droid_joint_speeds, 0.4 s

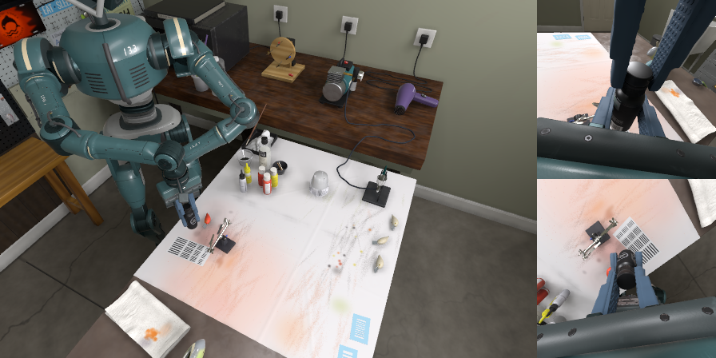R joints 79 -11 -86 51 -103 88 45, 504 109 971, 1 0 -100, 30 -95 0, 24. L joints 63 28 -110 106 -13 -88 -67, 513 110 919, 93 12 -35, 13 -99 0, 30. Torso joints 472. Camera 1151 163 1723, -65 21 -73, 32 95 -2

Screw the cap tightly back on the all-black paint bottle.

[-0.03, -0.02, 0.07, -0.02, -0.08, 0.05, 1.94, 0.84, -0.07, -0.17, 0.12, -0.14, 0.13, -0.30, 0.01, 0.81, 0.000]
